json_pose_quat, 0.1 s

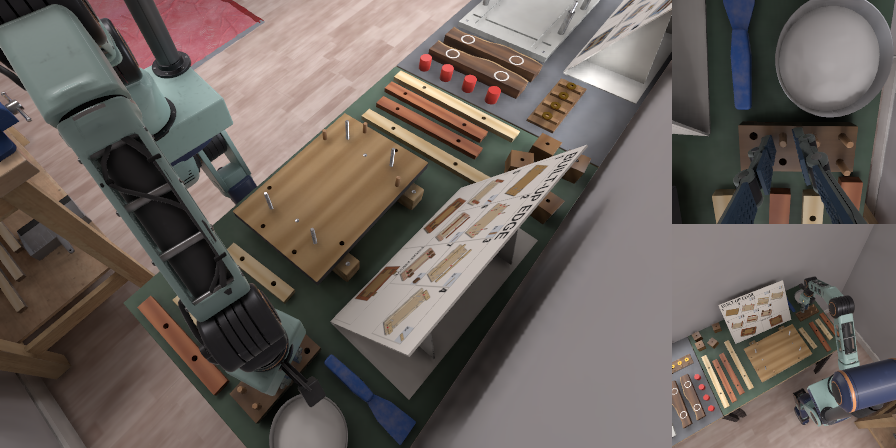R 606 -69 54, 0 0 -100, 40 -92 0, 26. Base. Camera 751 -44 706, -40 29 -87, 66 75 -5
{"arm": {"position": [0.606, -0.069, 0.054], "rotation": [0.001, -0.979, -0.203, 0.000], "gripper": 0.026}, "base": [0.000, 0.000, 0.000]}

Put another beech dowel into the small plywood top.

{"arm": {"position": [0.606, -0.069, 0.050]}}
